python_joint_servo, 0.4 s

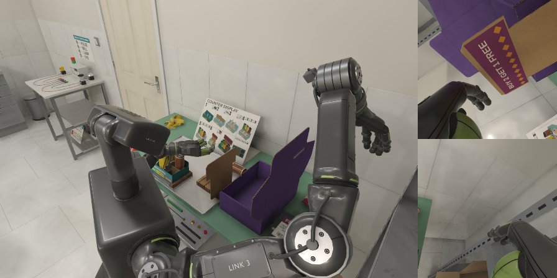R joints 126 31 -75 68 -102 107 -137, 528 -219 1380, 0 0 -100, 98 -19 0, 96, tips 15 -12 123, 21 106 124, 4 106 125, -12 107 122, -28 105 102. L joints -21 27 38 137 69 -42 -104, 419 375 1081, 92 38 -10, -39 92 -7, 66, tips 15 -6 125, 24 -87 126, 6 -87 125, -10 -40 66, -22 -39 59. Torso joints 452. Base. Camera 12 -508 1732, 36 76 -54, 90 -45 -2
right.servo_j([2.195, 0.545, -1.308, 1.192, -1.775, 1.868, -2.383])
right.gripper.move(0.096)
right.move_thumb(0.015, -0.012, 0.123)
right.move_index(0.021, 0.106, 0.124)
right.move_middle(0.004, 0.106, 0.125)
right.move_ring(-0.012, 0.107, 0.122)
right.move_little(-0.028, 0.105, 0.102)
left.servo_j([-0.361, 0.468, 0.655, 2.395, 1.210, -0.731, -1.821])
left.gripper.move(0.066)
left.move_thumb(0.015, -0.006, 0.125)
left.move_index(0.024, -0.087, 0.126)
left.move_middle(0.006, -0.087, 0.125)
left.move_ring(-0.010, -0.040, 0.066)
left.move_little(-0.022, -0.039, 0.059)
torso.move(0.452)
base.move(0.000, 0.000, 0.000)

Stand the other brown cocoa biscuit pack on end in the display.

right.servo_j([2.196, 0.545, -1.307, 1.192, -1.774, 1.869, -2.383])
right.move_ring(-0.013, 0.107, 0.122)
left.servo_j([-0.158, 0.756, 0.674, 2.143, 1.250, -1.043, -1.329])
left.move_index(0.024, -0.087, 0.125)
left.move_little(-0.021, -0.039, 0.060)
